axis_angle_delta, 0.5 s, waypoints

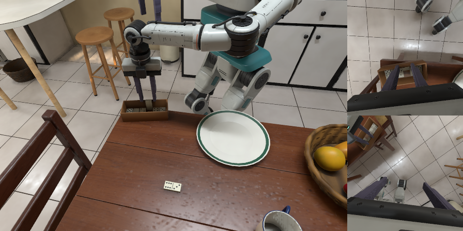R 375 -148 267, 0 0 -100, 0 -100 0, 128. L 546 101 63, 0 0 -100, -84 55 0, 40. Camera 761 665 567, -35 -60 -72, -84 54 -4

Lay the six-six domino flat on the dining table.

right position: 0.0 0.0 0.0
left position: 0.0 0.0 0.2; gripper: 2.2
